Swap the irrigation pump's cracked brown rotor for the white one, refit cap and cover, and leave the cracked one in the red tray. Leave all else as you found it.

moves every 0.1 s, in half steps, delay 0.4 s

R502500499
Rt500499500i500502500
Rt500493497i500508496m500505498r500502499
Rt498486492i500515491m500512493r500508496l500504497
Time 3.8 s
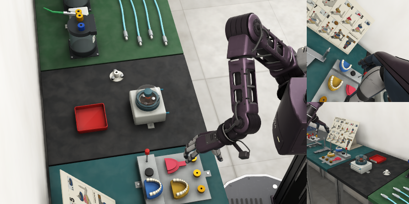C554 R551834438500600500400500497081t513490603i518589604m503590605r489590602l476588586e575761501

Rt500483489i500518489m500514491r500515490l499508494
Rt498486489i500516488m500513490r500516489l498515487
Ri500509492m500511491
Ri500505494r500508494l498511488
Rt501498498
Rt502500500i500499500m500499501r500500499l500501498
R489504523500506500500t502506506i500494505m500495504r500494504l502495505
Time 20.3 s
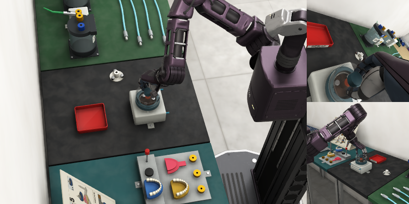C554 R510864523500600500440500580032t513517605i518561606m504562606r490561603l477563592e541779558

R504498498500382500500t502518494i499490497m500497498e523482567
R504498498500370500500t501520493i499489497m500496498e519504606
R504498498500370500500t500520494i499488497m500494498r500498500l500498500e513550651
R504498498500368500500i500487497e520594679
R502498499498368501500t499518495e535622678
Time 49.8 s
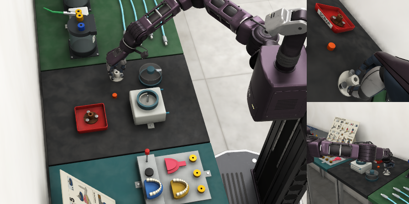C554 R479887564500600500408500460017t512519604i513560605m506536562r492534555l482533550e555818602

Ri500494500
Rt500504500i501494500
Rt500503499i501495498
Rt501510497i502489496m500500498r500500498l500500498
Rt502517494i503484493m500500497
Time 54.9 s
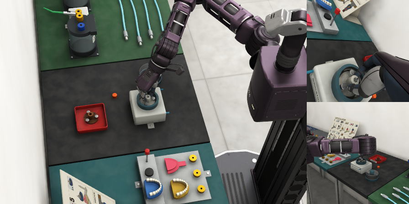C554 R509872523500600500427500432009t513523604i513553605m506538553r491535548l482535543e553811599

R408518543500526500500m500500504r500500502l500500501e485504487
R405548547500530500500m500500502r500500502l500500501
R409562545501532502500
R427572537503530501500r500500502l501500501
R444570526501526502500m500501501l501500501
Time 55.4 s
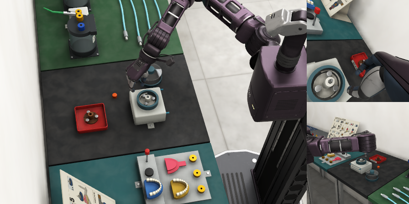C554 R498864529500600500421500439016t513519604i513560605m505536560r492534552l482534546e553807599

R471548514501516502500l500500501
Rl500500501
Rl500500501
hold
Rl500500501
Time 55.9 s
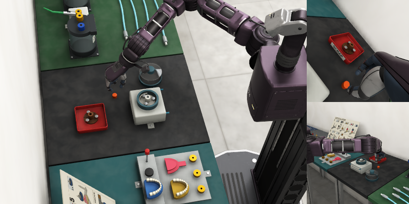C554 R479879538500600500409500459016t513519604i513560605m505536562r492534555l482533548e547813593

R502514499
R500538500
R500550500
R501544497
R501526497e496508495
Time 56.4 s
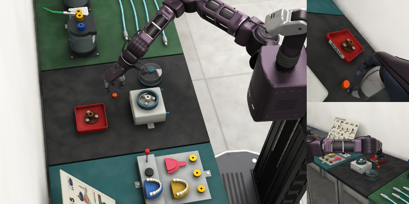C554 R479880539500600500408500461017t513519604i513560605m505537563r492534555l482533549e546815592

hold
hold
R504498498
Rt500505500i500495500
hold
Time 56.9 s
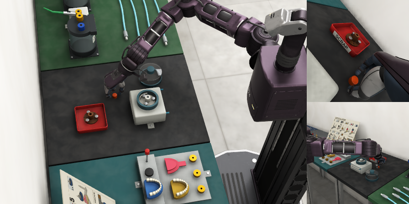C554 R478890539500600500408500461017t513519604i513560605m505537563r492534555l482533550e545820591

Rt500505500i500495500
Rt500504500i500495500
Rt500504500i500495500
Rt500504500i500495500
Rt500503499i500496499
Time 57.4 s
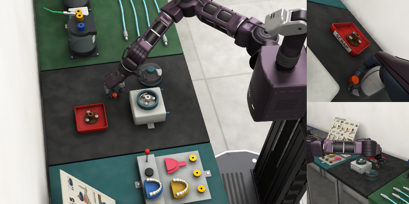C554 R479890539500600500408500461011t513523605i513556605m505537563r492534555l482533550e545819591

Rt500507497i501492497m500500498r500500499l501500499
Rt501512496i502488496m500500497r500500497l501500498
Ri502489496
Rt501512497m500500497l500500498
Rr500500498l500500498
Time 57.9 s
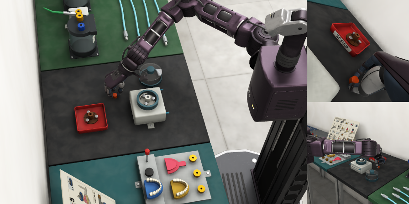C554 R479890539500600500408500461007t513525605i513553606m505537563r492534555l482533550e545819591

Rm500500497r500500498
Rr500500498l501501498
hold
R502494499m500500498r500500498l500500498
R505472497
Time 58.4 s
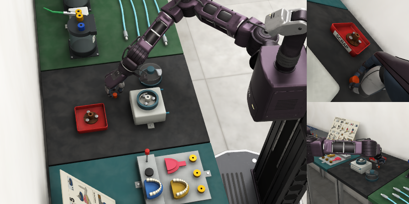C554 R479890539500600500408500461005t513526604i513551605m505537559r492534552l482533547e545819591

R510444493
R528418485m500500498r500501498l500501499
R548404475
R569406468e526452523
R585420460e525456519
R599438451e520466515
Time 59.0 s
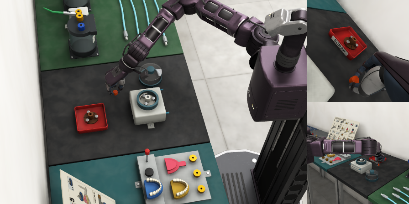C554 R479885538499600500408500461005t513526604i513551605m505537555r492533549l482534544e546817592

R600456450m500501499r500501499e512478507
R588488456e503494501
R566516467e495502494
R539524479e495510498
Re497506499
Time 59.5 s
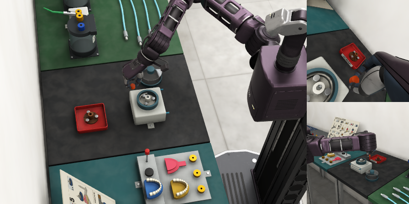C554 R498864529499600500408499461005t513526604i513551605m506537554r492534548l482535543e551807597

hold
hold
hold
R503504496
R503508496
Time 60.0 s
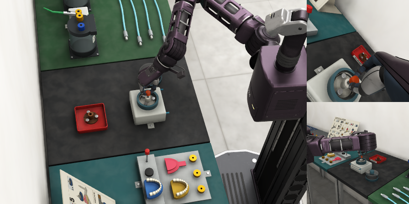C554 R509865524499600500408499461006t513526604i513551605m506538553r492535547l482535543e551807597

R503510496
R501510497
R501512497
R501514497
hold
hold
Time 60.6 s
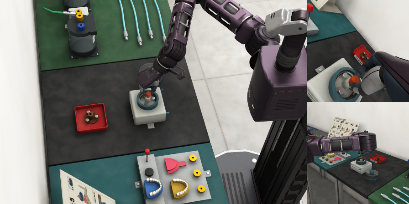C554 R510867523500600500408500460006t513526604i513551605m506538553r492535547l482535543e550808596

Rt502511497r499501500
hold
hold
Rt501506498i501495498
R502498499t499500500i500499500r501500500
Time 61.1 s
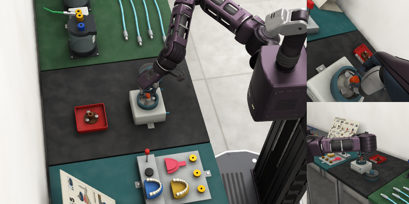C554 R510869523500600500408500461006t512527604i513551605m506538553r492535547l482535543e550809596

R502496499t500498500i500502500
R502494499t500496500i500504500
R499490498t500496500
R500488500
R500486500i500502500m500499504r500498502l500499501
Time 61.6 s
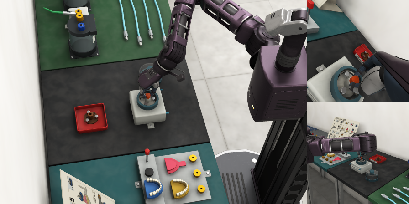C554 R510869523500600500408500461007t512526604i513553605m506538553r492536547l482535543e550809596

R502484499i499501500m500498506r500497503l500498505
Rm500498506r499499505
Rm500500505r499500504l500500502
Rm500500502r500499503l500500501
Rm500500502r500500502l501500501
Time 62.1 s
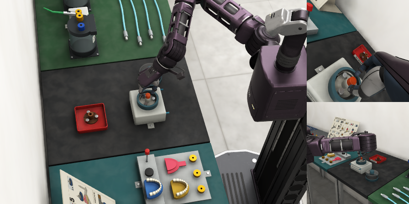C554 R509866524500600500408500461013t512522604i513557605m506537555r492535548l482534544e551808597

Rm500500502r500500502l501499502
Rt500505500i500496500r500501502l501500502
hold
Rt500505500i500495500r500500501l500500501
Rt500504500i500495500
Rt500504500i500495500
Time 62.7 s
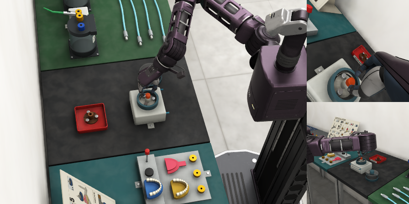C554 R509866524500600500408500461013t512521604i512557605m506536561r492533554l482533549e551807597

Rt500504500i500496500
Rt501504499i501496499
Rt500502500i500498500
Rt500503499i500496499
Rt500499500i500501500
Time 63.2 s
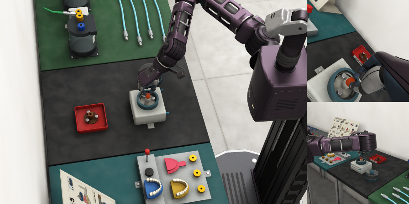C554 R509866524500600500408500461002t512529604i513550605m506536562r492534555l482533550e551807597

R501500497t500499500i500501500
Rt500499501
R501502497
hold
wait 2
R502504499
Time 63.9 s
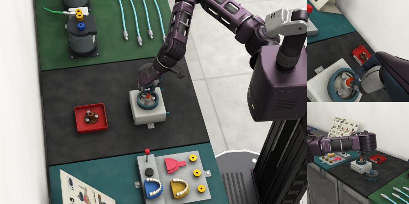C554 R509866524500600500408500461000t513531604i514548605m506536562r492534555l482533550e551807596

R502508499
R502512499
R502518499
R500522500
R500526500t500499500i500500501
R500528500
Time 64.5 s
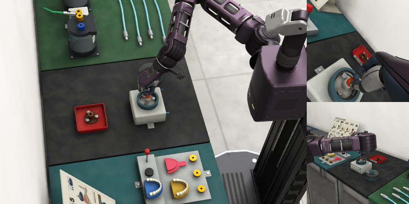C554 R509866524499600500408499460000t513531605i514548605m506536562r492534555l482533550e551808597

R500524500
R500506500
R500490500t501493500i499507500e504488503
R500488500t501487500i499513500e504484498
Ri499514499e504492503
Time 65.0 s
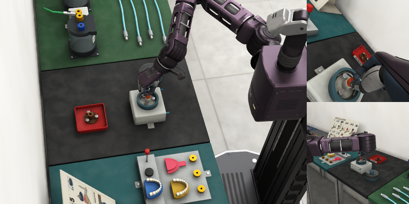C554 R509867523498600500408498460000t512531604i513547605m506536562r492534555l482533550e550809597

Rt500494500i500506499
Rt500499500
Ri500498500
hold
hold
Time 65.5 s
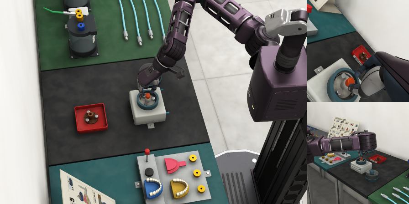C554 R509865524500600500408500461013t513521604i513558606m506536562r492534555l482533550e551807596

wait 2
R503508496
R503514496
R503518496
R502514499t500504500i500496500
R500510500
hold
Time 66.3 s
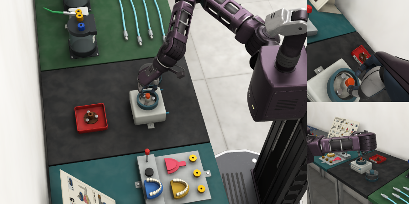C554 R509866524500600500408500461014t513520604i513558605m506536562r492534555l482533550e551807597

R501502497t499504500i500496500
Ri500496500
R501496497t499503500
R502494499t500502499i500498499
Rt501504499i501496499m500500498r500500498l500500498
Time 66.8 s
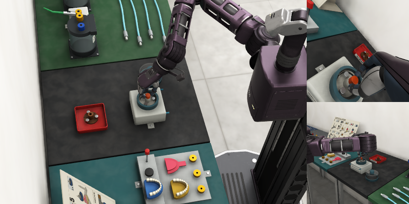C554 R509869524500600500408500461009t513524604i513555605m506536562r492534555l482533550e550809596

Rt501505499i501495499m500500497
Rr500500497
Rm500500498l501501498
Rm500500498
Rt500502499i500498499m500500499l500500499
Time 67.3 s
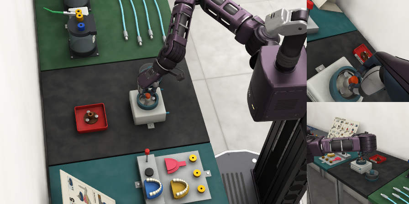C554 R509869524500600500408500461007t512525604i513553605m506536562r492534555l482533550e550809596

R501496497t500500499i500500499m500500501r500500501l500499501
Rt500498500i500502500
R501494497t500496500i500504500l500500501
R504486498t500491500i500510500m500500501r500500501l500500501
R502474499i500508500m500500502r500500502l500500501
R503460505t500490500i500510500l500500501
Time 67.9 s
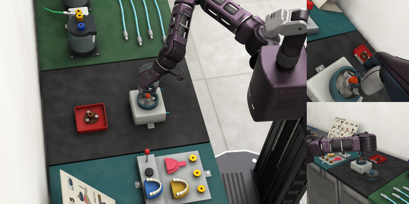C554 R509868524500600500408500461008t513525604i513553605m506537559r492533553l482533547e550809596

R502448519l500500501
R504454522m499500501e528476522
R503474516
hold
hold
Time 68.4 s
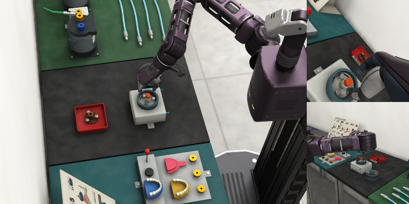C554 R509862524500600500408500461024t513514604i513565605m506537561r492533555l482533549e551807597

hold
hold
Ri500501500
Rt500495501i500508500m500501505r500500501
Rt500481499i501522496m499510521r499500511l501499504
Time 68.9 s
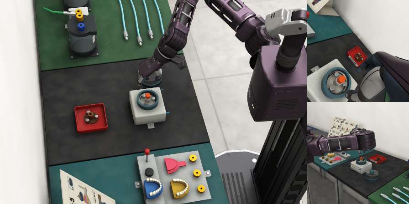C554 R510858527500600500408500461028t512511604i513567605m505537562r492533555l482533550e555804600

R501498497t499469493i503533490m498539534r497520536l499506525
Rt498466487i504531487m498566525r496555539l495535538
Rt498475486i504523488m500564507r498571522l491567521
Rt501487490r500555501l491564499
Rt502494494i501505496l497540482
Rr501513493l501512489
R502502504500498500500t501502502i500492506m500494505r500497504l503494505
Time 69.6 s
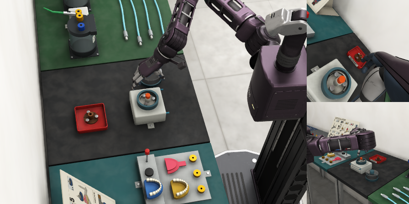C554 R510858527500600500408500461081t512483600i515598597m503570597r489550590l481538575e555803600

R503508530500488500500t500510508i500488509m500488509r500490508l502489509
R506516559500472500500t500511509i500488509m500488509l501488509
R509522580501452497500t500510507i500488508m500488508r500487507l501488507
R511524583500436500500t500506504i500488507m500488506r500487504l500490505
R507522581500426500500t500505503i500488506m500488505r500488503l500489504
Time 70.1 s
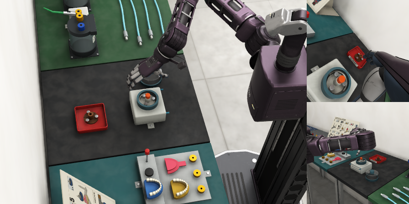C554 R510858528500600500409500459081t513470591i518606593m504607594r489605593l476597579e555804600

R505522577501422502500t500506503i500486503m500488502r500490501l500488502
R506520574501420502500t500508503i500489501m500489500r500487500l500495501
R506522570500424500500t500514504i500489500m500488500r500487500l500498499
R506522559498434501500t500511502i500490499m500488500r500488500l499499499
R503514534498456501500t500509501i500489500m500488500r500494500
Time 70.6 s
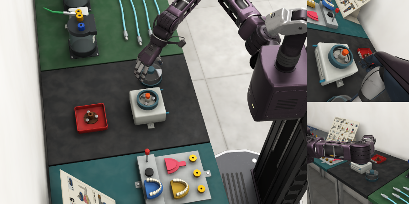C554 R512863547501600500437500423081t513484601i518588605m504588605r489585602l477574592e571811612

R503506512t500513500i500495500m499495500r500496500l500499500
Rt500513500i500496500m499496500r500498500
Rt500502500m500499500
Rt500513499i500490499m500494499
Rt500502500i500499500m500499500
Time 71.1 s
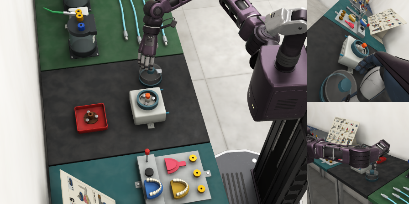C554 R512868561500600499481499402060t513498604i518571605m504571605r489569602l477569591e573815613

R499514498t501518498i500493499m500496499
R499536498t500499500i500504500m500502500
R500548500
R500542500t499497501i500502501m500500501r500499500l500499500e494506496
R501528497t500504501i500496501m500496501r500495500l500495500e496500497
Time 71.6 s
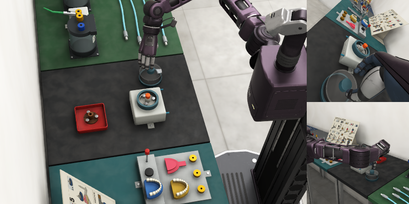C554 R513868561500600499483499401038t513513604i518562605m503565605r490568602l477569592e573815613

R501514497t500505500
R501506497t500505500i500495500m500495500r500495500l500495500
R502504499t500505500i500494500m500495500r500495500l500495500
Ri500494500m500495500r500495500l500495500
Rt500499500i500499500m500495500r500495500l500495500
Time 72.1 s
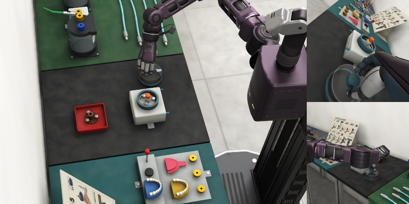C554 R512877561500600499483499401034t513516605i518563606m503564605r490565602l477566592e571817613

Rm500495500r500495500l500495500
Rm500494499r500495500l500495500
Rt501509498i500494499m500499499r500494500l500494500
R501494497t501516496i500491498m500499499l500496500
R500470496502498499500t501514497i500493498m500500499
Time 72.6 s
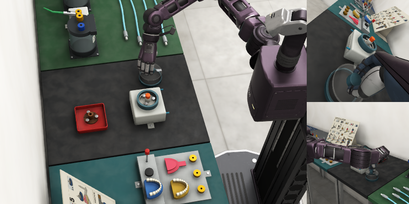C554 R512878561500600499483499401026t513519605i518558606m503558606r490558602l477559592e571817613

R500440487503492501500t501514497i500492498m500498499
R497410466501478502500t501515496i499490497m500496498
R497396442500466500500t501516496i499489497
R495402414500454500500t501518495i499487497m501495499e435456456
R494420394500448500500t502520494i499486496m501495498e421456440
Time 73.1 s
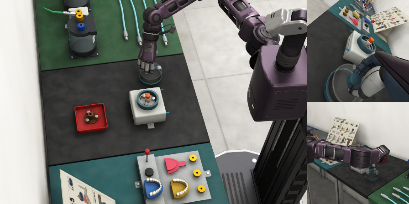C554 R512875561500600500484500401024t513521604i518558606m503557605r490551602l477552592e571817613

R491442378500446500500t502522493i499485496m501494498e411462423
R492468375499448498500e411478414
R494506394500454500500e425496420
R496530422500464500500e447510439
R500528458498480501500e470512465
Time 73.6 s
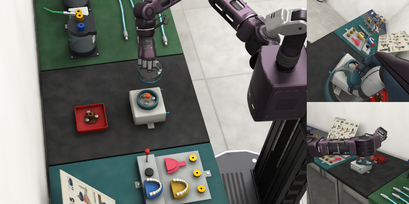C554 R511853543500600500518500402023t512522604i518558606m503557605r490551602l477552592e560808605

R501510484498492501500
R504500498
hold
hold
R501506497500492500500
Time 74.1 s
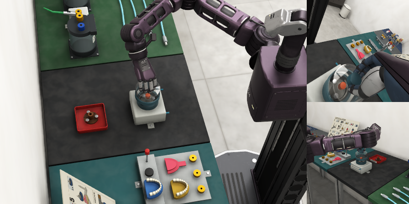C554 R509855524500600500547500412023t512522604i517558606m503556605r490551602l477552592e544807588

R504516498500476500500
R505524497500468500500
R504526498500472500500e486504480
R501524497500482500500e491500485
R499522498e492500488
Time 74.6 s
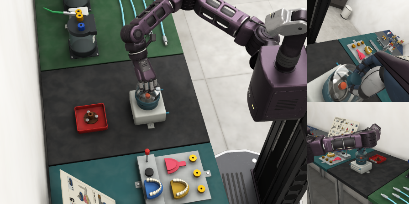C554 R510856524500600499550499414023t512522604i517558606m503556605r490551602l477552592e543807588

R502518499e498498496
Re499496498
hold
hold
R502502499503550501500
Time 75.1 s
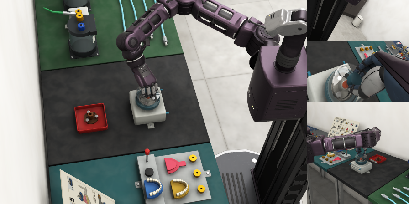C554 R510862524500600499564499424023t512522604i517557606m503556605r490551602l477552592e540809583

R502500499503598501500
R502500499501626502500e562474575
R502500499498626501500t504522493
R501500497498610501500e547446533
R501500497498590501500
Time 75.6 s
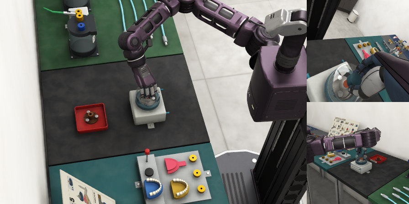C554 R509863524500600500549500413023t512522604i517557606m504556605r490551602l477552592e541808585

R502500499500576500500
R504502498499572498500e511462495
R504502498499572498500e504500505
R504502498500576500500e494536511
R502500499500580500500e486552507
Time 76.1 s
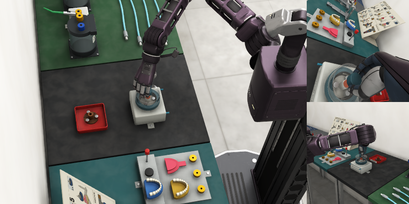C554 R510863524499600501466500406023t512522604i518557606m504556605r490551602l477552592e553798596

R502500499500596500500t506521493i499484495m500493498
R502502499500616500500
R503502496500628500500e440460406
R503502496500632500500e446414366
R501502497502632499500e463388336
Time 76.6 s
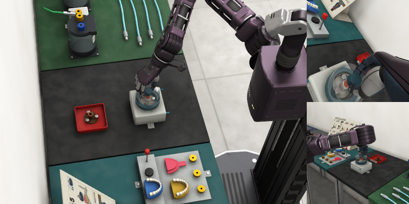C554 R510863524500600500418500443023t511522604i518558606m503557605r490551602l477552592e553798596

R502502499504634498500t502521493m500495498e483394322
R502500499504634498500e499418328
R502500499503630501500t502518495i500486496m501496499e498464368
R502500499501590502500t501508499i500494499m500498500
R502500499500536500500t500499500i500501500m500501500r500501500l500501500
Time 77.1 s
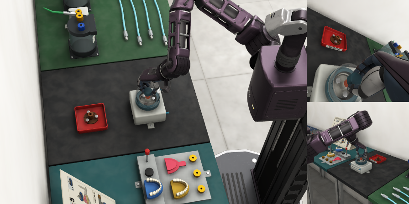C554 R510863524500600499414501551022t514522604i517558606m503556605r490551602l477552592e542786573

R502498499499466498500t501498500i499503500m500503500r500503500l500503500
R502498499502410499500t501496500i499505500m500505500r500505500l500505500e519478540
R504500498500378500500t500493499i500507499m500508500r500511500l500511500
R505500497500372500500i501504499m500505500r500511500l500511500e517510611
R505500497499372498500t499497500e512558656
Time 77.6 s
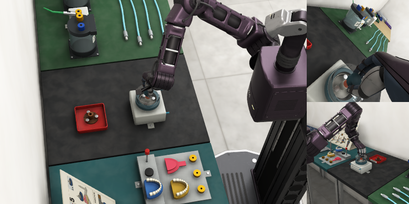C554 R509863524500600500468500595025t513520605i517559606m503557605r490551602l477553592e541777547

R502500499500372500500t499500500e519600681
R500500500498372501500e535622674
R498498501499374503500e549598636
R498496501499388503500
R501498497498404501500
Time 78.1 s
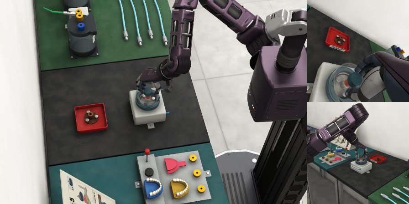C554 R510863523501600500403501523039t513513604i518565605m503564605r490564602l477565592e545778568

R501498497498418501500
R499498498498422501500e508524516
R497498499498422501500e498556519
R499500498500420500500e490578516
R500500500500412500500e480576500
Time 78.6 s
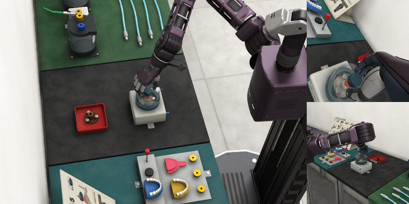C554 R510863524500600501420501440038t513514604i518564605m503564605r490564602l477566592e553796595

R502500499500398500500
R504500498500384500500t500505500i500496500m501495500r500495500l500495500
R503500496500374500500e442524434
R503498496498384501500t500505500i500496500m500495500r500495500l500495500e444508427
R502498495498424501500t500504500i500496500m500496500r500496500l500496500
